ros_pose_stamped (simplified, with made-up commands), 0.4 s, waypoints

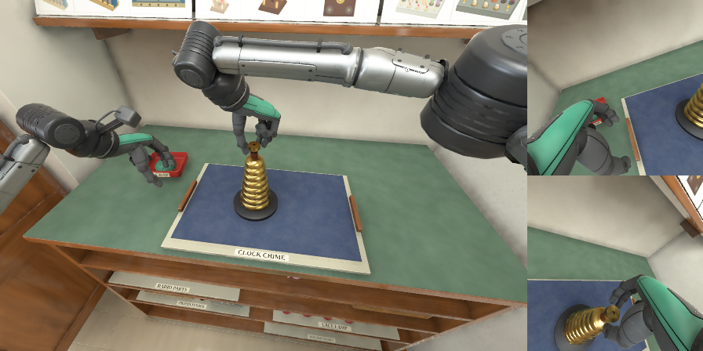R 557 -4 219, -1 0 -100, 66 -75 0, 33, tips 15 22 124, 24 70 125, 6 70 125, -10 40 61, -21 39 56. L 554 221 147, -1 -29 -96, -100 0 1, 59, tips 15 -10 124, 24 -84 126, 6 -84 125, -10 -40 66, -21 -39 59. Base. Camera 163 -4 485, 74 -4 -68, -5 -100 1
right_pose: {position: {x: 0.5573, y: -0.0038, z: 0.2189}, orientation: {x: -0.936, y: -0.353, z: 0.002, w: 0.001}}
right_gripper: {position: 0.0325}
right_thumb: {thumb_x: 0.0148, thumb_y: 0.0224, thumb_z: 0.1245}
right_index: {index_x: 0.0238, index_y: 0.0701, index_z: 0.1249}
right_middle: {middle_x: 0.0060, middle_y: 0.0697, middle_z: 0.1252}
right_ring: {ring_x: -0.0100, ring_y: 0.0404, ring_z: 0.0614}
right_little: {little_x: -0.0212, little_y: 0.0394, little_z: 0.0557}
left_pose: {position: {x: 0.5540, y: 0.2213, z: 0.1470}, orientation: {x: 0.700, y: -0.699, z: 0.101, w: 0.108}}
left_gripper: {position: 0.0593}
left_thumb: {thumb_x: 0.0146, thumb_y: -0.0099, thumb_z: 0.1244}
left_index: {index_x: 0.0237, index_y: -0.0842, index_z: 0.1259}
left_middle: {middle_x: 0.0061, middle_y: -0.0840, middle_z: 0.1254}
left_ring: {ring_x: -0.0101, ring_y: -0.0401, ring_z: 0.0659}
left_little: {little_x: -0.0215, little_y: -0.0390, little_z: 0.0594}
base: {forward: 0.0000, left: 0.0000, turn_left: 0.000}

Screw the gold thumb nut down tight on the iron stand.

right_pose: {position: {x: 0.5574, y: -0.0038, z: 0.2174}, orientation: {x: -0.790, y: -0.613, z: 0.002, w: 0.004}}
right_gripper: {position: 0.0323}
right_thumb: {thumb_x: 0.0151, thumb_y: 0.0227, thumb_z: 0.1246}
right_index: {index_x: 0.0238, index_y: 0.0702, index_z: 0.1249}
right_middle: {middle_x: 0.0060, middle_y: 0.0701, middle_z: 0.1257}
right_ring: {ring_x: -0.0099, ring_y: 0.0403, ring_z: 0.0644}
right_little: {little_x: -0.0214, little_y: 0.0393, little_z: 0.0586}
left_pose: {position: {x: 0.5538, y: 0.2206, z: 0.1467}, orientation: {x: 0.700, y: -0.699, z: 0.101, w: 0.108}}
left_gripper: {position: 0.0591}
left_thumb: {thumb_x: 0.0147, thumb_y: -0.0091, thumb_z: 0.1244}
left_index: {index_x: 0.0237, index_y: -0.0843, index_z: 0.1259}
left_ring: {ring_x: -0.0101, ring_y: -0.0401, ring_z: 0.0660}
left_little: {little_x: -0.0211, little_y: -0.0393, little_z: 0.0586}
base: {forward: 0.0000, left: -0.0001, turn_left: 0.000}
